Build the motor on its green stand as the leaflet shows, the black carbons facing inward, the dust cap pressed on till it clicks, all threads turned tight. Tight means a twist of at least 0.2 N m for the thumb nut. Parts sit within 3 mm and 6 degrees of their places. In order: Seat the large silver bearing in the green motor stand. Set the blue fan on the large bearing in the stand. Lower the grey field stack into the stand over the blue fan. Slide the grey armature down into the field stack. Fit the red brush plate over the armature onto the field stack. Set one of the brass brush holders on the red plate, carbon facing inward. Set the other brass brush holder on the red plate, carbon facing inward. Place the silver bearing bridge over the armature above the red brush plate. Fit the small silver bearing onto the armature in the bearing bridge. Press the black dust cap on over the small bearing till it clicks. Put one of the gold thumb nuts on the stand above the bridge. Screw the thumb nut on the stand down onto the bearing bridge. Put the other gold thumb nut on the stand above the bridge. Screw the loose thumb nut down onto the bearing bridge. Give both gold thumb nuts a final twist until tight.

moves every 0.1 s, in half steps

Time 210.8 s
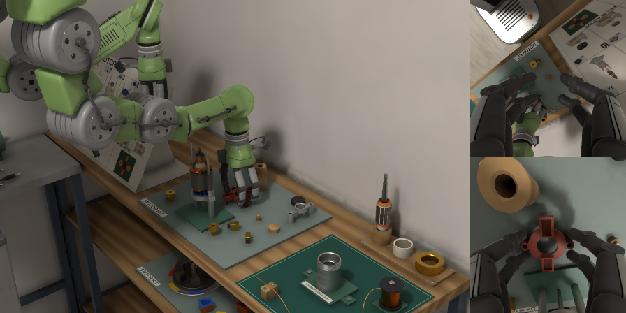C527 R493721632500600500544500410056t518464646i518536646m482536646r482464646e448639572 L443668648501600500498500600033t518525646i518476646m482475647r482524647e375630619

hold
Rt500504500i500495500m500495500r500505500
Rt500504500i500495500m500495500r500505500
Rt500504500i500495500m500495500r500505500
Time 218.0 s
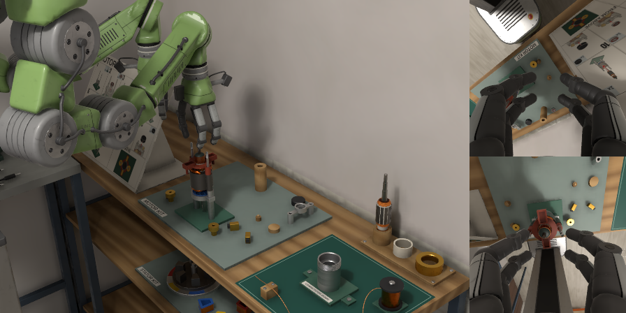C527 R472669614499600500547500412047t519469647i518532647m482532647r482469647e432631552 L442668648501600500498500600033t518525646i518476646m482475647r482524647e375630619

R531476472498570508500t500513500i500488500m500488500r500512500
R533500468498574508500t500502499i500498499m500498499r500502499
R534514467499578509500t500505499i500493498m500493498r500507498
R533516468499578509500t500502500i500497500m500497500r500502500
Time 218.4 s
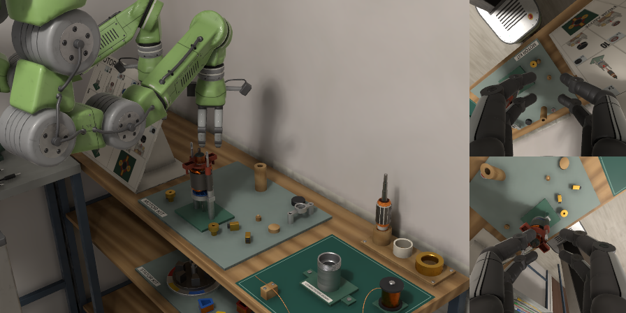C527 R479669608492600501494501400030t519478646i518523646m482523646r482477646e435631552 L443668648501600500498500600033t518525646i518476646m482475647r482524647e375630619

R531518467501578510500t500504501r500504501
R531516467502576508500t500502501i500497501m500497501r500503501
R532516466503578507500t500504499i500495499m500495499r500505499e504516481
R531518467505578508500t500501500i500498500m500498500r500502500e499510478
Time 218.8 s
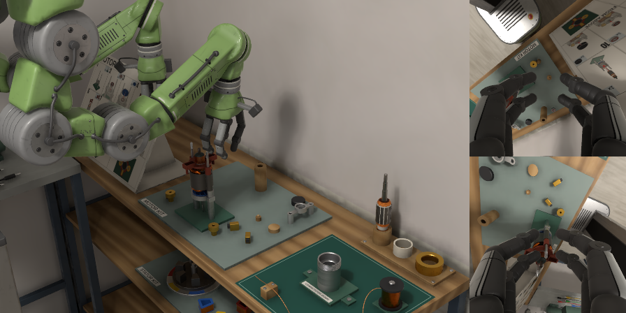C527 R486673601488599509442500419021t519482646i518519646m482519646r482482646e437635549 L443668648501600500498500600033t518525646i518476646m482475647r482524647e375630619

R531518467506578506500e499520478 Le502498501
R529518466506578506500
R531518467507578504500
R531524467508578502500
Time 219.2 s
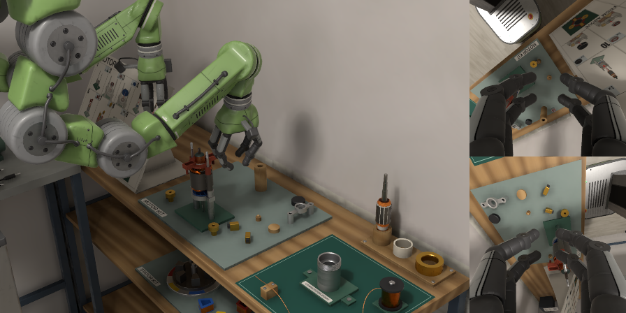C527 R493677595492598520407500462022t519481647i518519646m482519646r482481647e437641544 L443668648501600500498500600033t518525646i518476646m482475647r482524647e375630619

R528540468508576502500
R525560470508570502500
R517588480506548501500
R509608489503526499500
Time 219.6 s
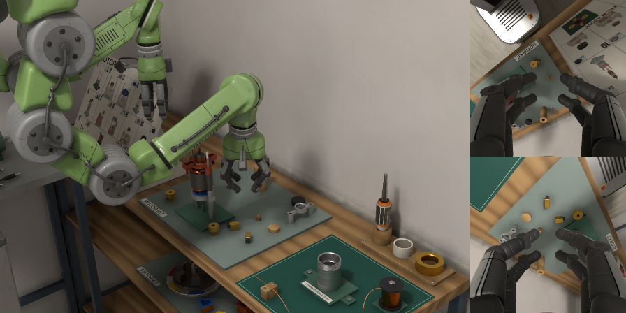C527 R498692590500597526400500503022t519481647i518519646m482519646r482481647e433654540 L443668648501600500498500600033t518525646i518476646m482475647r482524647e375630619

R502614497
R498608499
R496588500
R497562498
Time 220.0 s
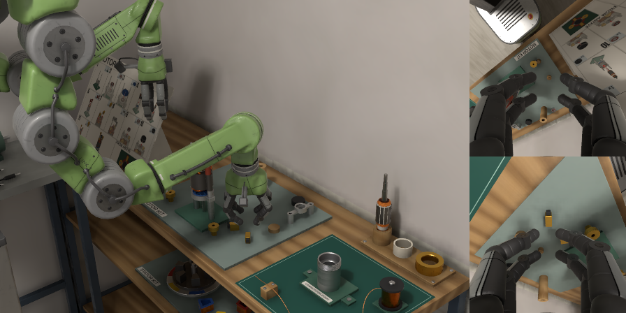C527 R498712590501597526400500506022t519481647i518519646m482519646r482481647e429660538 L443668648501600500498500600033t518525646i518476646m482475647r482524647e375630619

R497532498
R498510499
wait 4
R497498501
hold
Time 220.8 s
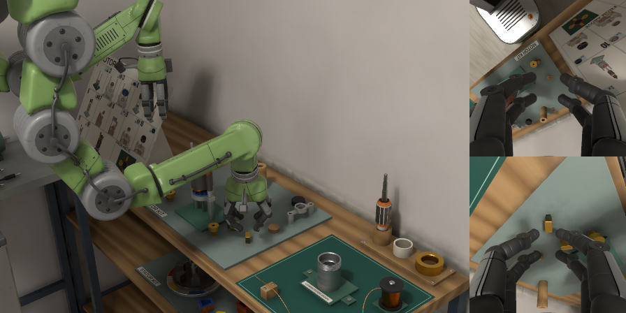C527 R498715590502597526400500505022t519481647i518519646m482519646r482481647e429660538 L443668648501600500498500600033t518525646i518476646m482475647r482524647e375630619

hold
hold
R497512501
R496524502
R495526501
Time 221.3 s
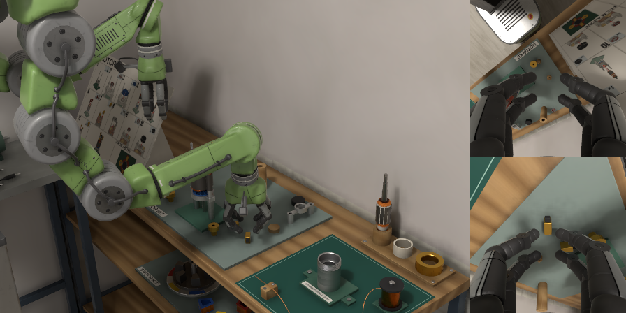C527 R498717590501597526400500505022t519481647i518519646m482519646r482481647e429661538 L443668648501600500498500600033t518525646i518476646m482475647r482524647e375630619

R496522500
R498512499
hold
hold
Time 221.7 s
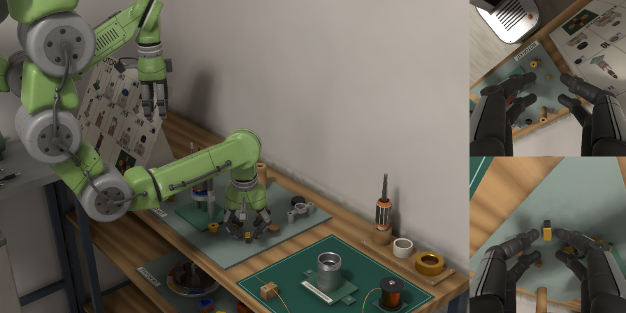C527 R498720590501597526400500505022t519481647i518519646m482519646r482481647e428661538 L443668648501600500498500600033t518525646i518476646m482475647r482524647e375630619

Rt500503500i500497500m500497500r500503500
R498500499t500506500i500495500m500495500r500505500
Rr500505500
Rt500506500i500495500m500495500r500505500
Rt500506500i500495500m500495500r500505500
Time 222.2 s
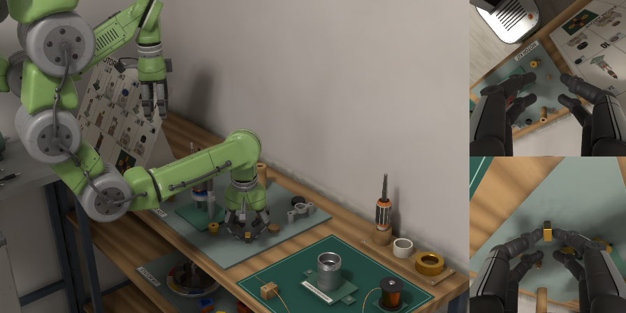C527 R498720590502597526400500505011t519487647i518514647m482514647r482486647e428661538 L443668648501600500498500600033t518525646i518476646m482475647r482524647e375630619

Rt500506500i500495500m500495500r500505500
Rt500500499i500500499m500495500r500505500
Ri500500499m500495500r500506500
Rm500495500r500506500
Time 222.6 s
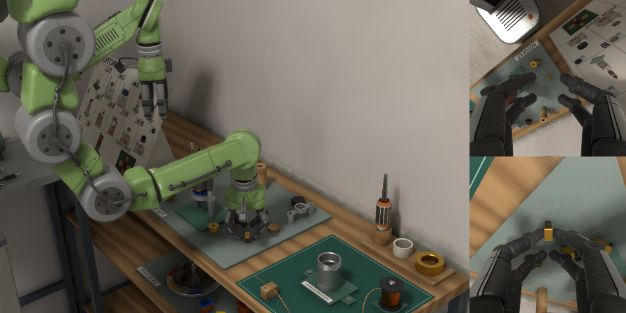C527 R498720590502597526400500505010t519488647i518514647m482509647r482492647e428661538 L443668648501600500498500600033t518525646i518476646m482475647r482524647e375630619

Rt500502499i500498499m500499499r500501499
Rt500509496i500488495m500490494r500510494
Rt500517493i500477490m500479488r500520488
Rt500521490i500471485m500473484r500527483
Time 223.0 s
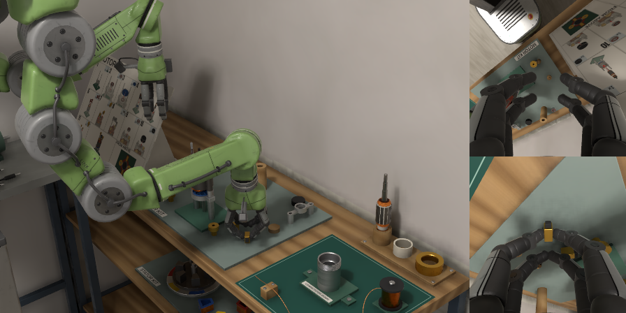C527 R498720590502597526400500505007t519490646i518513646m482506645r482495645e428661538 L443668648501600500498500600033t518525646i518476646m482475647r482524647e375630619

Rt500519490m500475485r500526484
hold
hold
R498476499
R499448502
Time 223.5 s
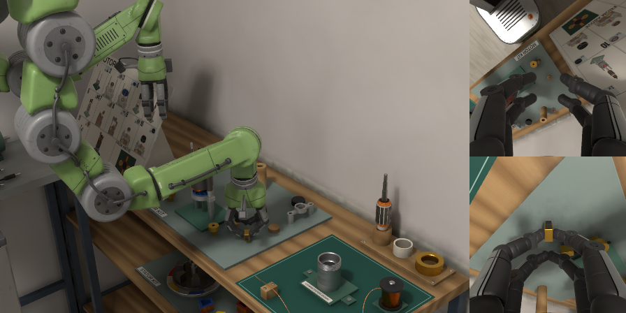C527 R498717590502597526400500505006t519491646i518513646m482505645r482495645e428661538 L443668648500600500498500600033t518525646i518476646m482475647r482524647e375630619

R502420513500506500500
R508402530500514500500
R516404559500528500500
R522414585500542500500
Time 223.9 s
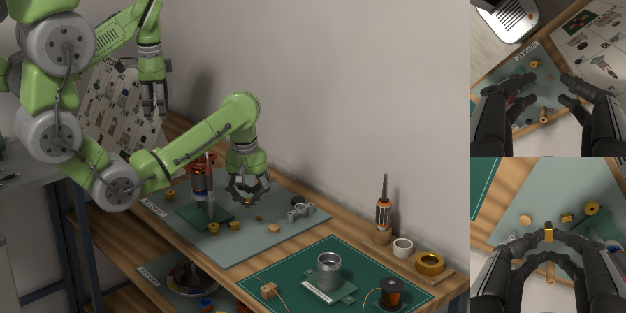C527 R500699599506597525402501520006t519491646i518513646m482505645r482495645e433658541 L443668648501600500498500600033t518525646i518476646m482475647r482524647e375630619

R513422599500552500500
R493422598502558501500
R456422581502560501500
R423424559502558501500
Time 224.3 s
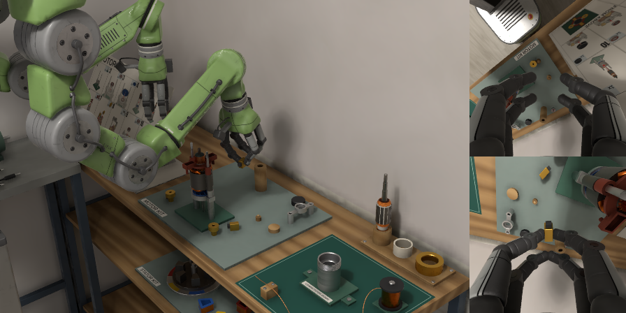C527 R497683617515597521418500558006t519491646i518513646m482505645r482495645e439654552 L443668648500600500498500600033t518525646i518476646m482475647r482524647e375630619

R403432538502554501500
R403448526502548501500
R431488515500532500500
R463524508499516502500
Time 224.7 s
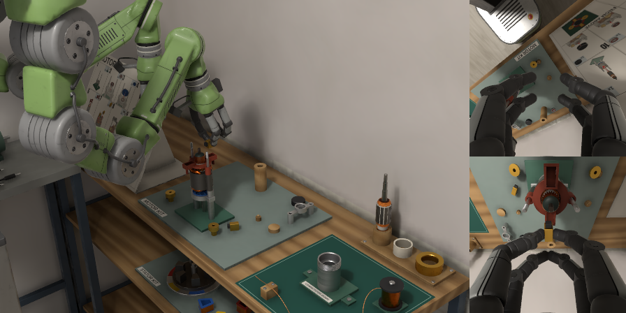C527 R480676622521596516439500579006t519491646i518513646m482505645r482495645e433652555 L442668648501600500498500600033t518525646i518476646m482475647r482524647e375630619

R487530502499506502500
hold
hold
hold
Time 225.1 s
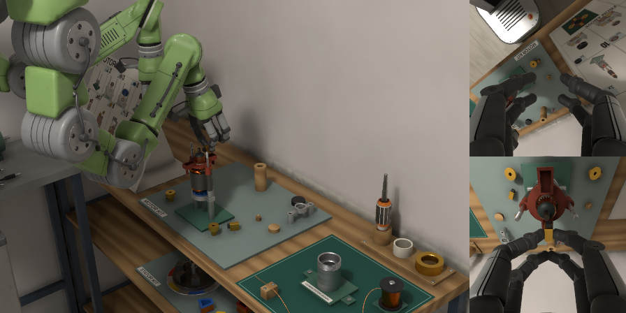C527 R480679623521597516440500580006t519491646i518513646m482505645r482495645e432654554 L443668648500600500498500600033t518525646i518476646m482475647r482524647e375630619

hold
hold
R499502497498500503500
R502506497
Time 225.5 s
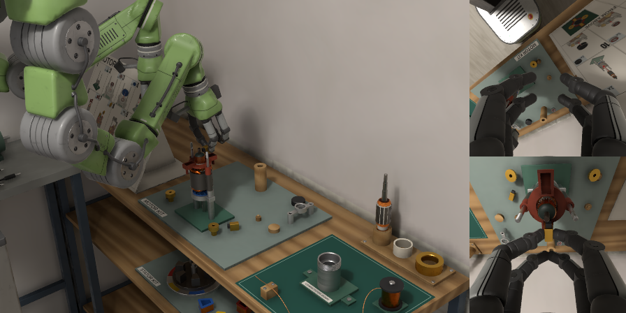C527 R479679622520597515440500580006t519491646i518513646m482505645r482495645e432654554 L443668648501600500498500600033t518525646i518476646m482475647r482524647e375630619

R504508498498500503500
R501508498
R499506497
R499506497
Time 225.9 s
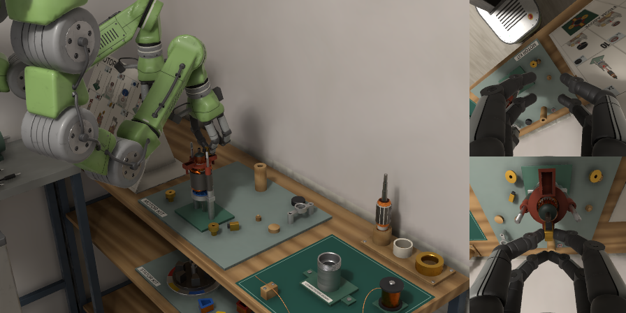C527 R480680622519597514440500580006t519491646i518513646m482505645r482495645e432654554 L443668648501600500498500600033t518525646i518476646m482475647r482524647e375630619

hold
R497502498
hold
hold
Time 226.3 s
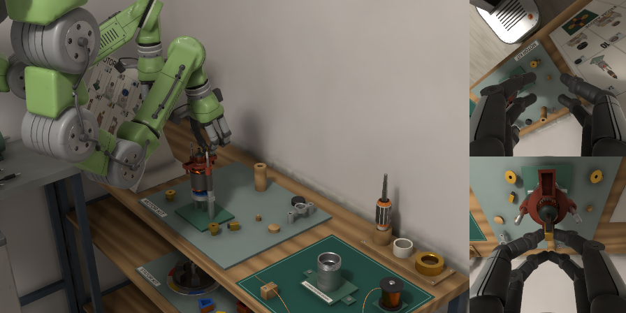C527 R480681622519597514440500580006t519491646i518513646m482505645r482495645e432654554 L443668648501600500498500600033t518525646i518476646m482475647r482524647e375630619

R500500500
R500502500
R500506500
R499508497
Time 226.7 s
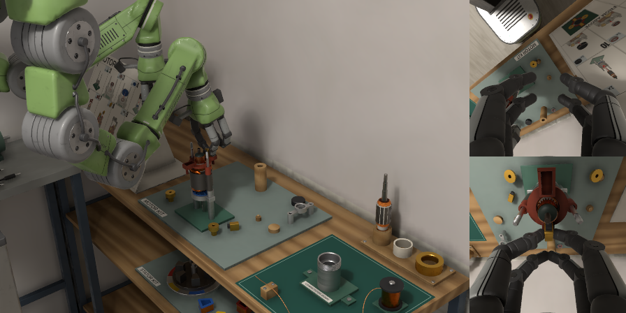C527 R480682623519597514440500580006t519491646i518513646m482505645r482495645e432654554 L443668648501600500498500600033t518525646i518476646m482475647r482524647e375630619

R498504496
hold
hold
hold
R497496498
